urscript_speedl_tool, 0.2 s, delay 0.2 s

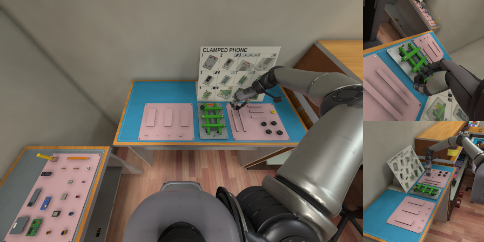R 288 498 381, 1 100 -3, -100 1 -8, 18, tips 12 23 104, 20 54 105, 5 54 105, -9 36 47. Base. Head 0 59. Camera 603, 0 86 51, 100 0 0

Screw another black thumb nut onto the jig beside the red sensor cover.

speedl(in_tool([-0.065, 0.054, 0.059, 0.01, 0.00, -0.30]), a=5)
rq_move(245)
set_thumb([0.000, 0.000, 0.000])
set_index([0.000, 0.000, 0.000])
set_middle([0.000, 0.000, 0.000])
set_ring([0.000, 0.000, 0.000])
set_base([0.000, 0.000, 0.00])
set_head([0.00, 0.00])
